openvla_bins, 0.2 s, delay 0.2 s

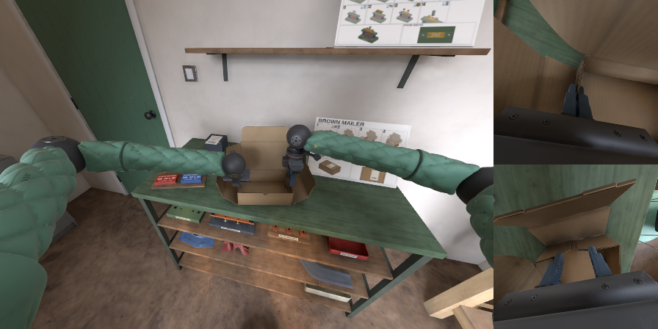R 193 66 732, 0 82 58, -2 58 -82, 47. L -38 81 776, 3 38 92, 100 3 -5, 2. Base. Head 3 35. Camera 564, 0 -81 -58

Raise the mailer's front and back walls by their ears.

128 128 128 128 128 128 112 128 127 127 128 127 127 56 128 128 128 128 128
